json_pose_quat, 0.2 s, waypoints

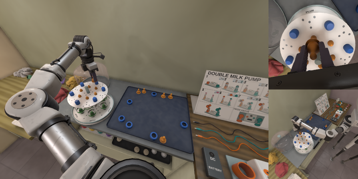R 798 248 248, 0 0 -100, -75 -66 0, 26. Base. Camera 254 -2 627, 75 -2 -66, -3 -100 0
{"arm": {"position": [0.798, 0.248, 0.248], "rotation": [0.000, -0.911, 0.413, 0.001], "gripper": 0.026}, "base": [0.000, 0.000, 0.000]}

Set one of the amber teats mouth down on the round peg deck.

{"arm": {"position": [0.786, 0.299, 0.252], "rotation": [0.001, -0.911, 0.413, 0.002], "gripper": 0.023}}
